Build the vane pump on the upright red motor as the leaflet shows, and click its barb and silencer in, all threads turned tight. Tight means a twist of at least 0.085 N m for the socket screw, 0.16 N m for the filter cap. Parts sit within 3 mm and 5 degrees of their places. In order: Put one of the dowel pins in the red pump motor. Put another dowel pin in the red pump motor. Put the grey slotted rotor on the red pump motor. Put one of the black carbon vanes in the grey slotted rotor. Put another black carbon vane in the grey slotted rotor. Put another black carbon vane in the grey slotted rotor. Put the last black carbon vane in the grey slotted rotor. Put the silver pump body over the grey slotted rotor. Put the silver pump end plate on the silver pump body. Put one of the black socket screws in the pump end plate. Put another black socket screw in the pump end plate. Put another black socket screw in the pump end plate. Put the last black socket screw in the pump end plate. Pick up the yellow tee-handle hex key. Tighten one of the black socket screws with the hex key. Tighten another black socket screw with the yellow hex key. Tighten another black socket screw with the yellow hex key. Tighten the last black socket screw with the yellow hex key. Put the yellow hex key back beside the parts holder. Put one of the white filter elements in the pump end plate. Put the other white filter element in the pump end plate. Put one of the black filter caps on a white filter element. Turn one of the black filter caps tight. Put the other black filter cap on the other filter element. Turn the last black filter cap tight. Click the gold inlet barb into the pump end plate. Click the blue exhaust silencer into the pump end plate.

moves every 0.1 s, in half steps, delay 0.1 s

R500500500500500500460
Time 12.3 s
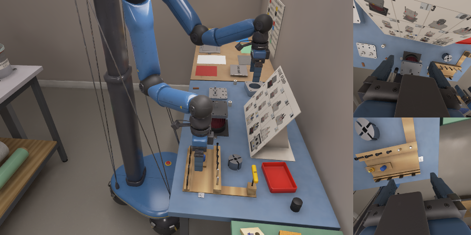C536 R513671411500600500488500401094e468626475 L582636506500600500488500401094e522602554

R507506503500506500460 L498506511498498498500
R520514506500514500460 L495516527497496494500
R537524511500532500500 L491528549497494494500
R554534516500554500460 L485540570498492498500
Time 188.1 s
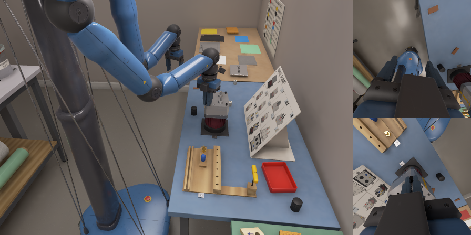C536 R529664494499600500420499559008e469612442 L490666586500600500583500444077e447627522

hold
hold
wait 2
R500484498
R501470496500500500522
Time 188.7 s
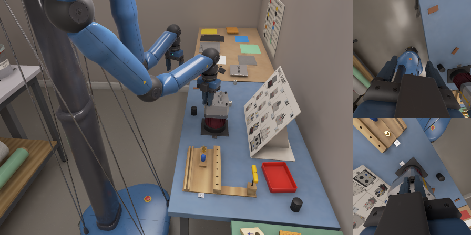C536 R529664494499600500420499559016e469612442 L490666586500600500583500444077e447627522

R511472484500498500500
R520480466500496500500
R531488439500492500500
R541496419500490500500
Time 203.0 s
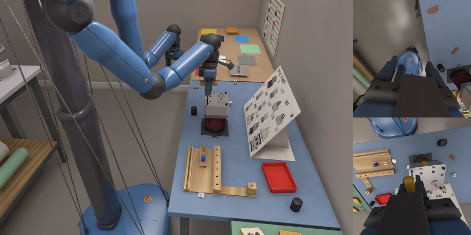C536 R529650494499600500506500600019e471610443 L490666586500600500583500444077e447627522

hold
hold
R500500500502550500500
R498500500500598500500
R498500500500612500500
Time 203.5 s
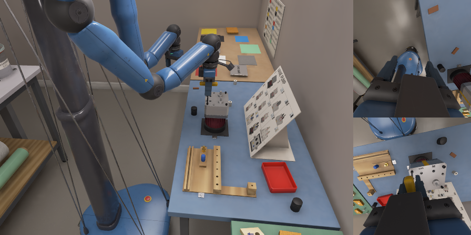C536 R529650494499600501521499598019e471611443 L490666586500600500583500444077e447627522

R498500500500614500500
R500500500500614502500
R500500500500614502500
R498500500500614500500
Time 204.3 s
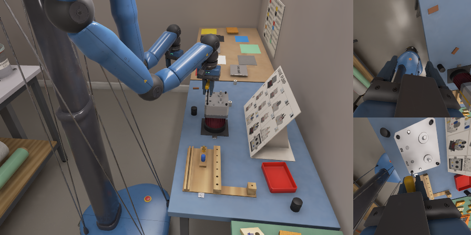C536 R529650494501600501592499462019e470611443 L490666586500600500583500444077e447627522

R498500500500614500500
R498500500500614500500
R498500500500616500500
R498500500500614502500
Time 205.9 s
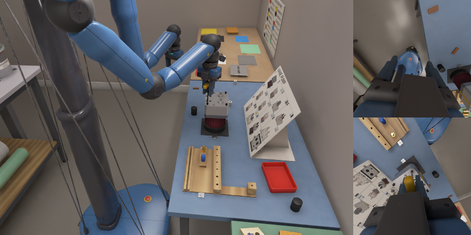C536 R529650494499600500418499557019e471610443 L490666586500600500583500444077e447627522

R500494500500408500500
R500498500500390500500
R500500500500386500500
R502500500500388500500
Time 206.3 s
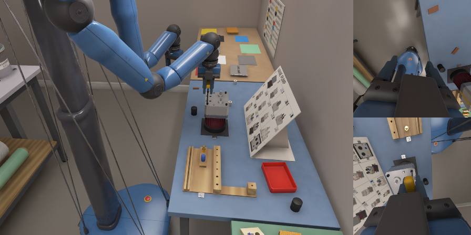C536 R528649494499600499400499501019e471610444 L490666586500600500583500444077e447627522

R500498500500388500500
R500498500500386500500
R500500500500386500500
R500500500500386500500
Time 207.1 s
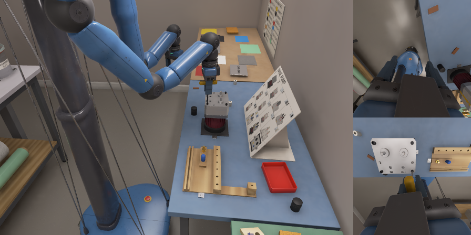C536 R529648494501600500517499401019e470611443 L490666586500600500583500444077e447627522

R500500500500386500500
R498500500500386500500
R498500500500386500500
R500498500500386500500
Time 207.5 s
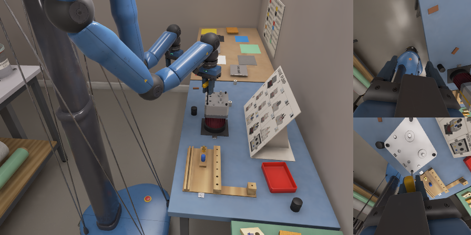C536 R529649494501600501586499450019e470611443 L490666586500600500583500444077e447627522

R500498500500386500500
R500500500500388500500
R500500498500388500500
R500498498500386500500
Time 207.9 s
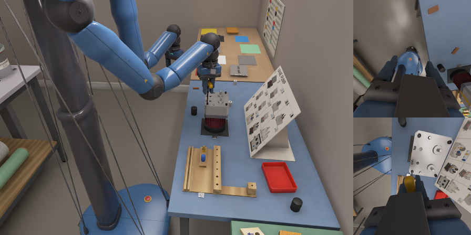C536 R528649495500600501594500534019e470611443 L490666586500600500583500444077e447627522

R500498500500386500500
R500500500500386500500
R500502500502394500500
R500506500502436500500
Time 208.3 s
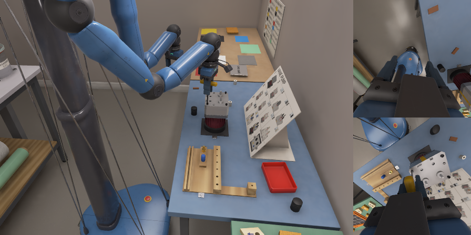C536 R529649494499600501534500594019e471610443 L490666586500600500583500444077e447627522

R500508500500478500500
hold
hold
R498500500500550500500
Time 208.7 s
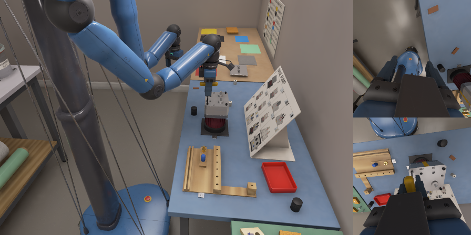C536 R529650494499600501505499600019e471610443 L490666586500600500583500444077e447627522

R498500500500598500500
R498500500500612500500
R498500500500614500500
R498500500500614500500
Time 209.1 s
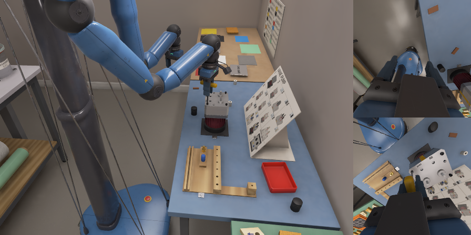C536 R529650494500600501560499580019e470611443 L490666586500600500583500444077e447627522

R498500500500614502500
R500500500500616502500
R498500500500614502500
R498500500500614500500
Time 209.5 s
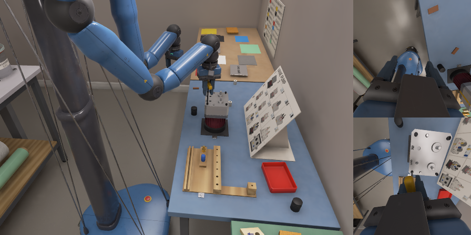C536 R529650494501600501600499504019e470611443 L490666586500600500583500444077e447627522

R498500500500614500500
R498500500500614502500
R498500500500614502500
R498500500500614502500
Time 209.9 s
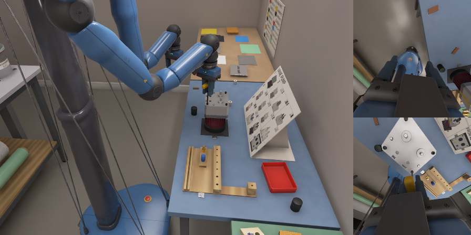C536 R529650494501600500567499426019e470611443 L490666586500600500583500444077e447627522

R498500500500614500500
R498500500500614500500
R498500500500614502500
R498500500500616502500
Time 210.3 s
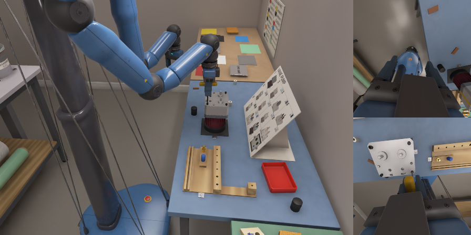C536 R529650494501600499486499401019e470611443 L490666586500600500583500444077e447627522

R498500500500614502500
R498500500500614500500
R498500500500616500500
R498500500500614500500
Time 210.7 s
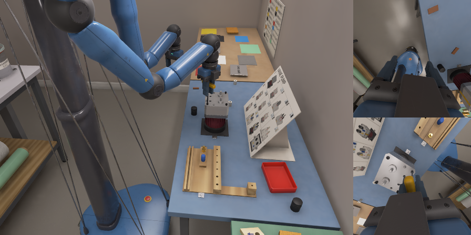C536 R529650494500600499414499448019e470610443 L490666586500600500583500444077e447627522

R498500500502614502500
R498500500502614502500
R498500500500606502500
R498494500500562500500
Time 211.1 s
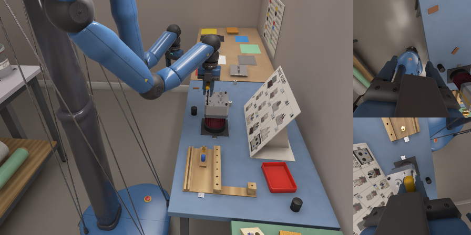C536 R529650494499600500406499533019e471610443 L490666586500600500583500444077e447627522

R498490500500508500500
R498490500500450500500
R500494500500406500500
R500498500500390500500
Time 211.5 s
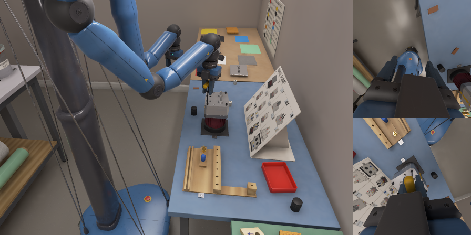C536 R528649494499600500409499542019e471610443 L490666586500600500583500444077e447627522

R500500500500388500500
R500500500500386500500
R500498500500386500500
R500498500500386500500
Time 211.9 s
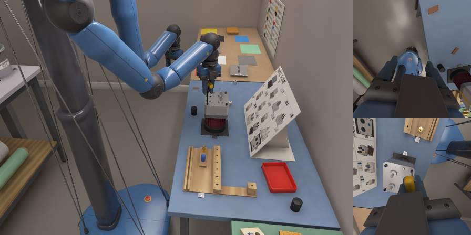C536 R528649494500600499409499459019e471610444 L490666586500600500583500444077e447627522

R500500500500386500500
R500500500500386500500
R500498500500386500500
R500498500500388500500
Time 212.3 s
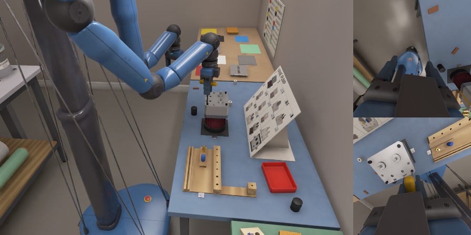C536 R528649494501600499473499404019e470610443 L490666586500600500583500444077e447627522

R500500498500388500500
R500500498500386500500
R500500500500386500500
R500500500500386500500
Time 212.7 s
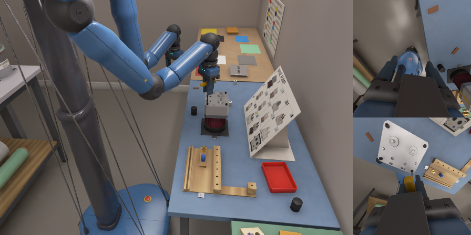C536 R529649494501600500557500418019e470611443 L490666586500600500583500444077e447627522

R500500500500386500500
R498498500500386500500
R500498500500388500500
R500500500500388500500
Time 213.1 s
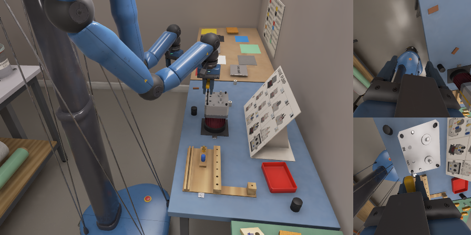C536 R528649494501600501600500491019e470611443 L490666586500600500583500444077e447627522

R500500500500386500500
R500498500500386500500
R500498498500386500500
R500500498502386500500
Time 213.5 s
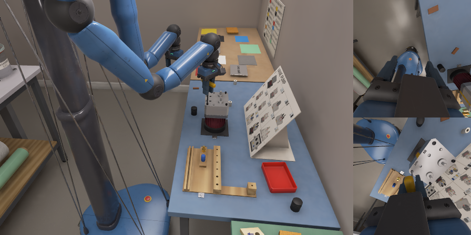C536 R529649495499600501571500571019e471610443 L490666586500600500583500444077e447627522

R500502500502394500500
R500506500500436500500
R498508500500478500500
hold
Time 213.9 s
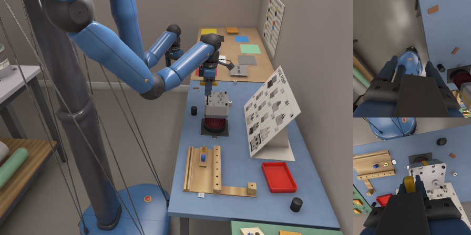C536 R529650494499600501507499600019e471610443 L490666586500600500583500444077e447627522

hold
hold
R498500500500550500500
R498500500500598500500
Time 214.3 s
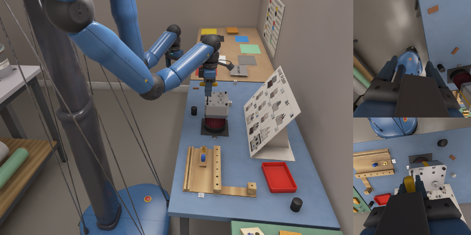C536 R529650494499600501511499599019e470611443 L490666586500600500583500444077e447627522

R498500500500612500500
R500500500500614502500
R500500500500614502500
R498500500500614500500
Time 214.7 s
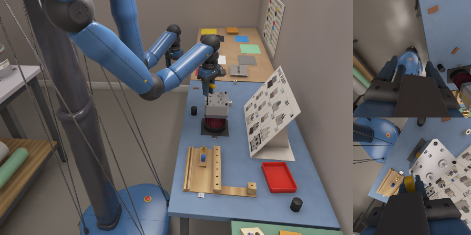C536 R529650494500600501583499556019e470611443 L490666586500600500583500444077e447627522

R498500500500614500500
R498500500500614502500
R498500500500614502500
R498500500500614500500
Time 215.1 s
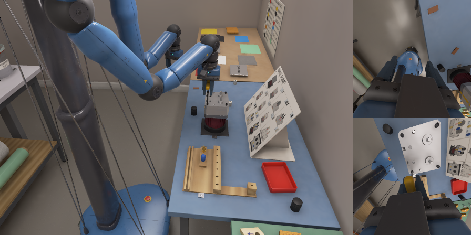C536 R529650494501600501596499472019e470611443 L490666586500600500583500444077e447627522

R498500500500614500500
R498500498500614502500
R498500498500614502500
R498500498500614502500
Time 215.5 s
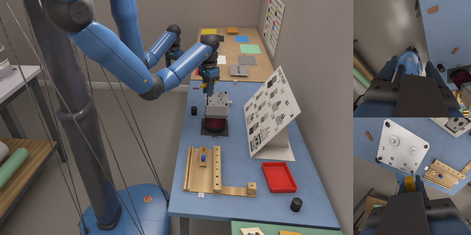C536 R529650494501600500539499408019e470611443 L490666586500600500583500444077e447627522

R498500500500614502500
R498500500500616500500
R498500500500616500500
R498500500500614502500
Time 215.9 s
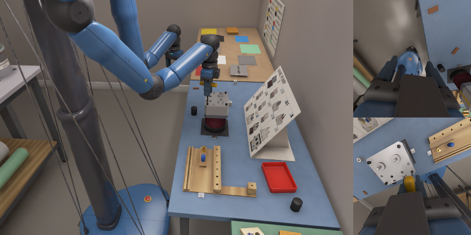C536 R529650494501600499454500411019e470611443 L490666586500600500583500444077e447627522

R498500500500614502500
R498500500500614502500
R498500500500614502500
R498500500500614500500
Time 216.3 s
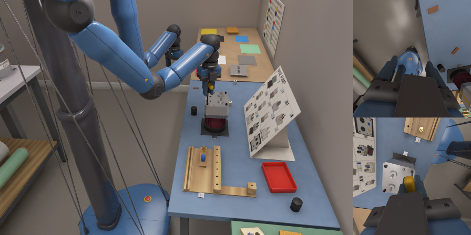C536 R529650494500600499402499479019e470610443 L490666586500600500583500444077e447627522

R498500500500614500500
R498500500500606500500
R498494500500562502500
R498490500500508502500
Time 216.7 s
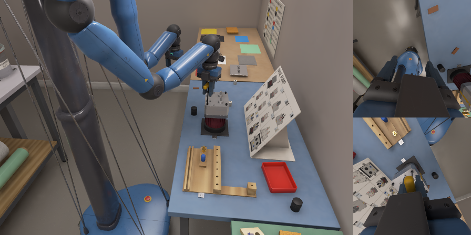C536 R529650494499600499417500555019e471610443 L490666586500600500583500444077e447627522

R498490500500450500500
R500494500502406500500
R500498500502388500500
R500500500500388500500
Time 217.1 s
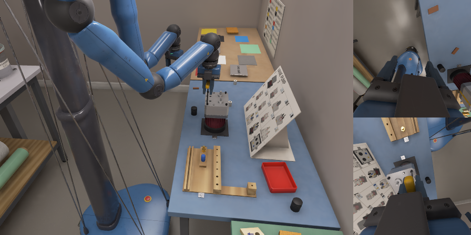C536 R528649494499600500401499512019e471610443 L490666586500600500583500444077e447627522

R500500500500388500500
R500498500500386500500
R500498500500386500500
R500500500500386500500
